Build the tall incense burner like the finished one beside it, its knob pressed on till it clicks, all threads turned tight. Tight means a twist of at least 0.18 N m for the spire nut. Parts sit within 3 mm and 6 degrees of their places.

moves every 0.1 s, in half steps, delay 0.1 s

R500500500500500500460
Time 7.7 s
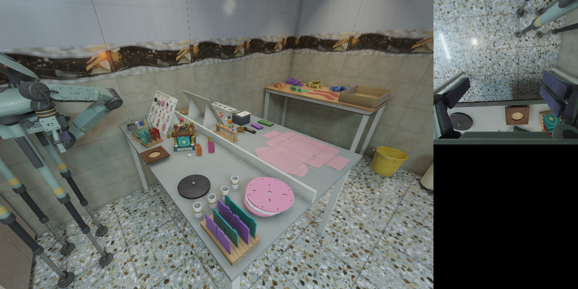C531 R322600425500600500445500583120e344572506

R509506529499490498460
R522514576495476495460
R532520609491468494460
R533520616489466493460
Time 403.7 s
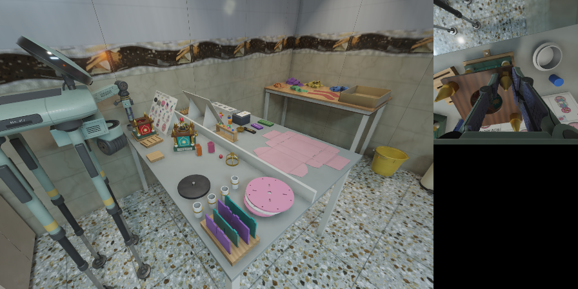C531 R325630581500600500458500591023e277588507

R500500498498608500500e499512506
R500500498500612500500e501502502
R500500498500612500500
R500500498498616500500e502496500
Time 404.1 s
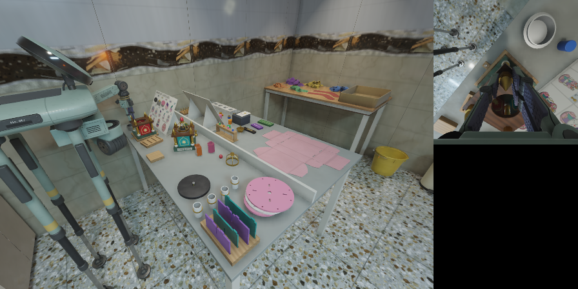C531 R325630581500600500528500596023e277591508

R500500498500614500500
R500500498500614500500e500500500
R500500498500616500500e500500500
R500500498500614500500e500500500
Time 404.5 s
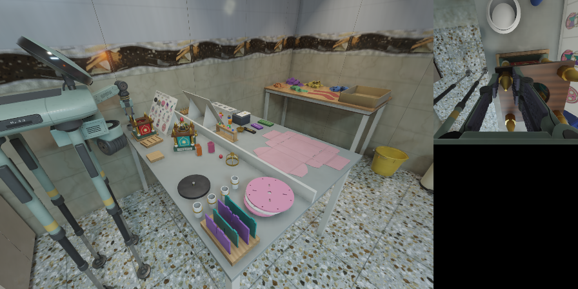C531 R325630581500600500591500542023e277592508

R500500498500612502500e502494500
R500500498500616500500
R500500498500616500500e500500500
R500500498500614502500e502494499
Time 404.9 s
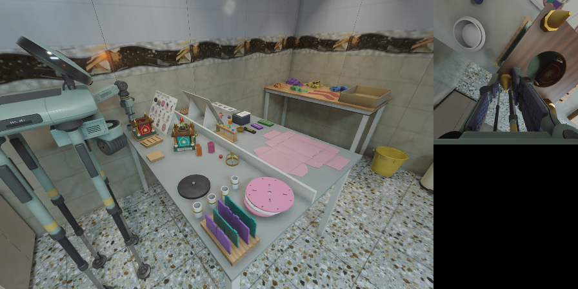C531 R325630581500600500592500460023e276592508

R500500498500614500500
R500500498500612500500e502494500
R500500498500616500500
R500500498500612500500e500494498
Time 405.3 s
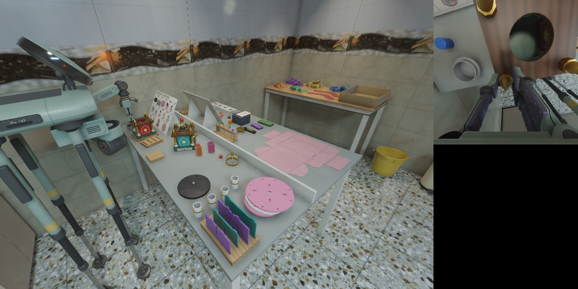C531 R325630581500600500530500405023e277592508

R500500498500614500500e500496498
R500500498500612500500e500506502
R500500498500614500500e500500500
R500500498500612500500
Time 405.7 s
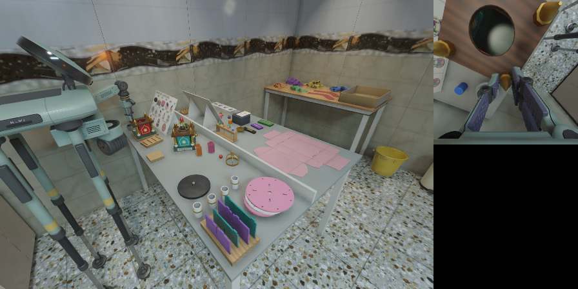C531 R325630581500600500449500414023e277592508

R500500498500612500500e500500500
R500500500500614500500e500496498
R500500498500614500500
R500500498500606500500
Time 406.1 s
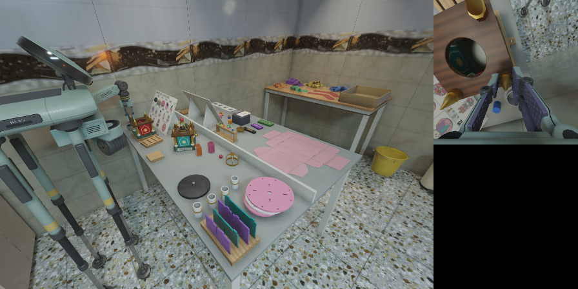C531 R325630581500600500402500482023e277591508

R500500498500572500500
R500500498500528500500
hold
hold
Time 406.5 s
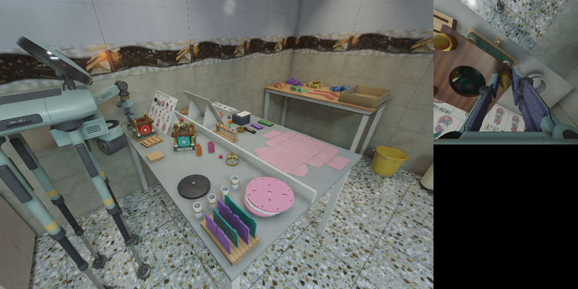C531 R325630581500600500406500533023e276595510

R500500498500498500510
hold
hold
hold
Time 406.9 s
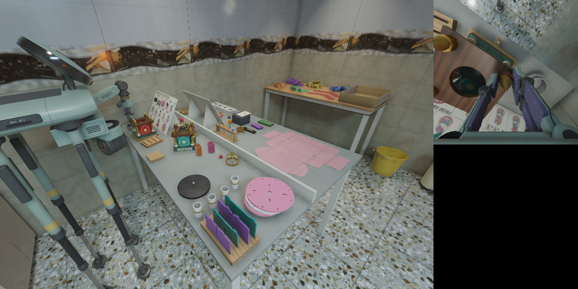C531 R325630581500600500406500533029e276595510

R500500502500494500500
R500500502500458500500e500486492
R500500500500414500500
R500500500500392500500
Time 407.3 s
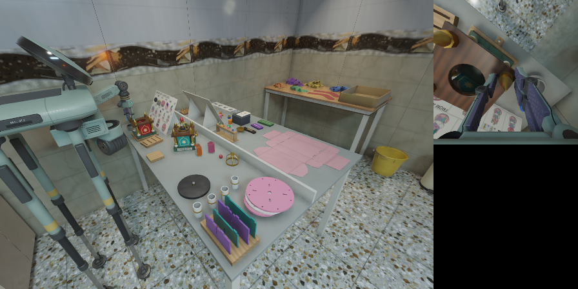C531 R325630581500600500402500521034e276594509

R500500500500386500500
R500500500500388500500
R500500500500388500500e502482490
R500498500500386500500e501492496
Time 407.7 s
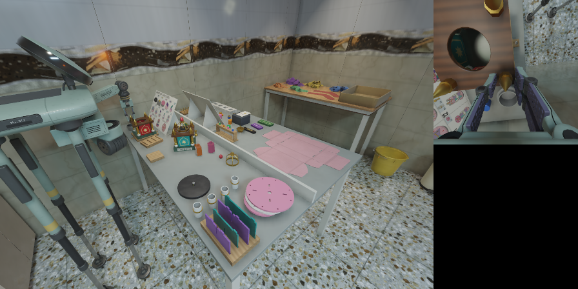C531 R325630581500600500418499443034e277588507

R500500500500386500500e499498498
R500500500500388500500e499502498
R500500500500386500500e498504500
R500500500500388500500e498504500
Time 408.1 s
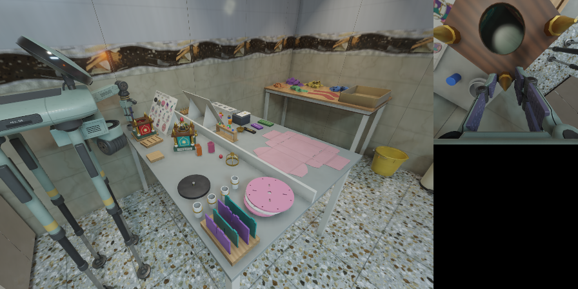C531 R325630581500600500489500401034e278587507

R500500500500388500500e500500500
R500500500500386500500e500500500
R500500500500388500500e500500500
R500500500500386500500e500500500
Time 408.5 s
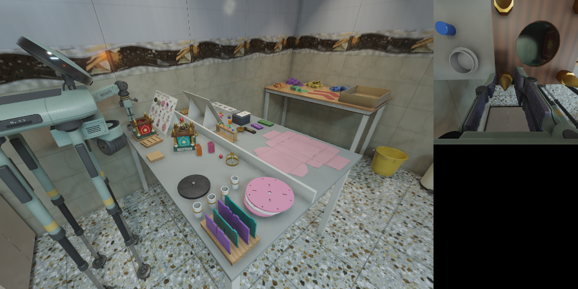C531 R325630581500600500567500426034e277587507

R500500500500388500500e500498498
R500500500500388500500e500498500
R500500500500390500500e500500500
R500500500500388500500e500502502
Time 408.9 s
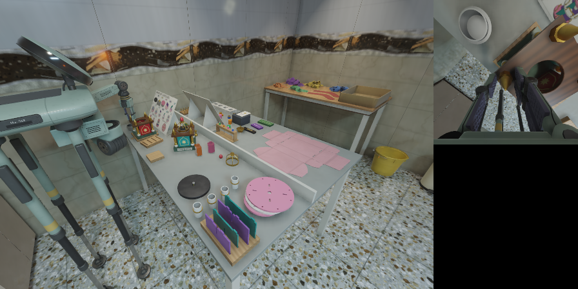C531 R325630581500600500600500491034e277587506

R500500500500386500500e500504502
R500500500500386500500e501500502
R500500500500388500500e502498500
R500500500500388500500e502498500
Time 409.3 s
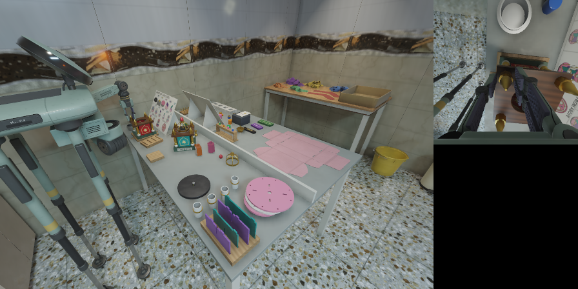C531 R325630581500600500565500576034e277587506

R500500500500386500500e500498500
R500500500500388500500e500498500
R500500500498392500480e500502502
R498500500498428500500
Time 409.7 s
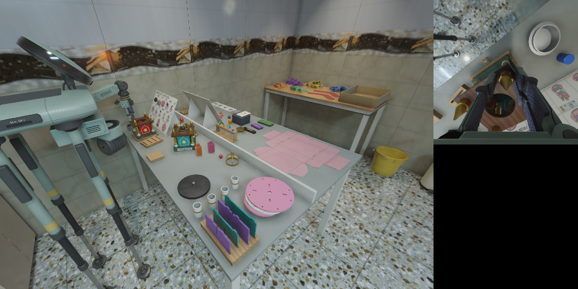C531 R325630581500600500487500599034e277587506

R500500500500472500500
hold
hold
hold
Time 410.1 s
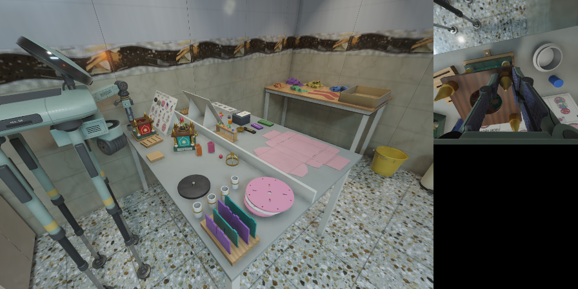C531 R325630581500600500456500590024e277587506

hold
hold
R500500500500506500500
R500500498500544500500
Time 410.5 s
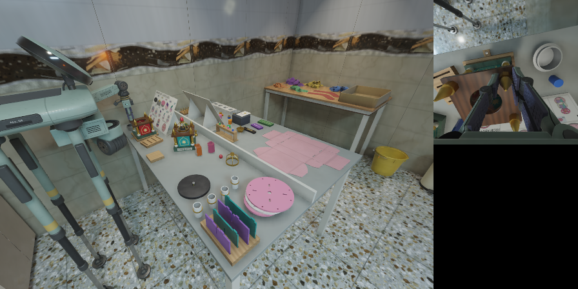C531 R325630581500600500456500590023e277587506

R500500498500586500500e495532513
R500500498500606500500
R500500498500614500500e499508504
R500500498500614500500
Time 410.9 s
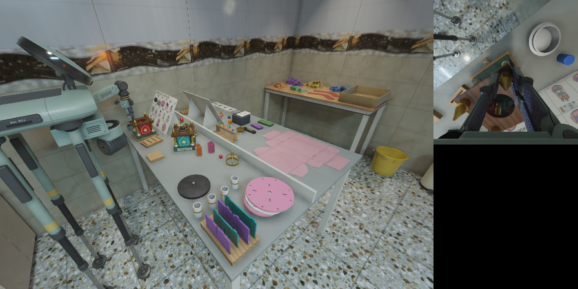C531 R325630581500600500508500600023e277592508

R500500498500616500500e500500500
R500500498500616500500e500496498
R500500498500616500500e500500500
R500500498500614500500e501494496
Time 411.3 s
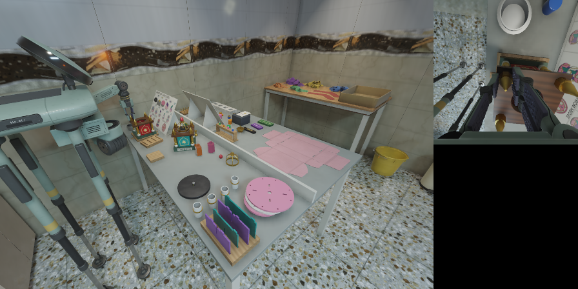C531 R325630581500600500580500561023e277591508

R500500498500614500500
R500500498500614500500e500500500
R500500498500612500500e500494498
R500500498500614500500
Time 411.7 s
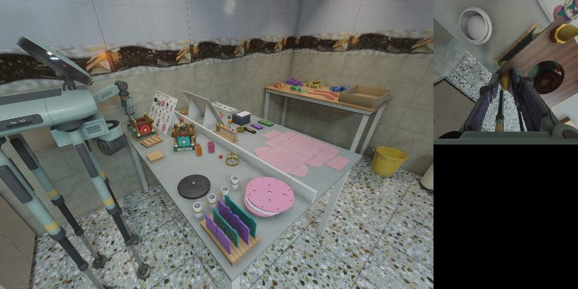C531 R325630581500600500598500481023e277592508

R499500498500614500500e500500500
R499500498500614500500
R499500498500612500500e502490499
R499500498500614500500e502490499
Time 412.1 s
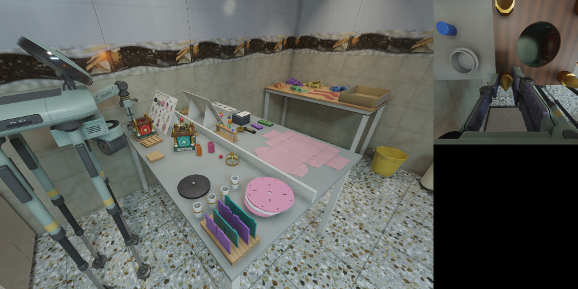C531 R325630581500600500550500414023e277592508

R499500498500616500500
R499500498500612500500e500500500
R498500500500612500500
R500500500500612500500e500500500
